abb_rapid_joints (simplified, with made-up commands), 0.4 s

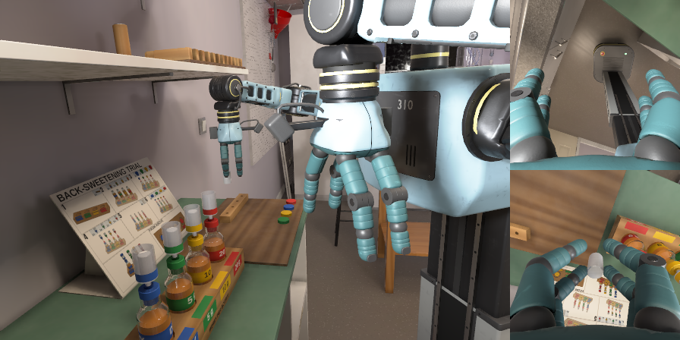R joints 81 90 -69 125 -83 101 137, 356 -361 263, 0 -1 -100, 20 98 -1, 17, tips 18 -17 131, 19 17 131, -19 17 130, -19 -17 131. L joints 116 64 -89 131 -65 101 -20, 331 200 331, 0 0 -100, 0 -100 0, 112, tips 19 66 131, 19 -66 131, -19 -66 131, -19 66 131. Torso joints 831. Base. Camera 517 514 485, -24 -94 -25, -96 26 -6
T_ROB_R: MoveAbsJ [81.4,90.4,-68.8,125.4,-82.8,100.5,137.2], v10, fine, tool0;
T_ROB_R: g_MoveTo 17.4;
T_ROB_R: Set_thumb [18.5,-16.6,131.1];
T_ROB_R: Set_index [18.6,17.0,131.4];
T_ROB_R: Set_middle [-18.6,17.3,130.4];
T_ROB_R: Set_ring [-18.6,-16.8,131.1];
T_ROB_L: MoveAbsJ [115.9,63.9,-88.9,131.0,-65.1,100.6,-20.4], v10, fine, tool0;
T_ROB_L: g_MoveTo 111.7;
T_ROB_L: Set_thumb [18.6,66.1,131.0];
T_ROB_L: Set_index [18.6,-66.1,131.0];
T_ROB_L: Set_middle [-18.6,-66.1,131.0];
T_ROB_L: Set_ring [-18.6,66.1,131.0];
Set_torso [831.3];
Set_base [0.0,0.0,0.0];

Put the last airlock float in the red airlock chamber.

T_ROB_R: MoveAbsJ [88.3,68.4,-71.6,116.7,-82.9,105.2,150.6], v300, fine, tool0;
T_ROB_R: g_MoveTo 17.8;
T_ROB_R: Set_thumb [18.5,-16.3,131.3];
T_ROB_R: Set_index [18.6,17.3,131.5];
T_ROB_R: Set_middle [-18.6,13.2,130.5];
T_ROB_R: Set_ring [-18.6,-13.1,130.2];
T_ROB_L: MoveAbsJ [116.2,64.0,-89.0,131.1,-64.9,100.6,-20.4], v10, fine, tool0;
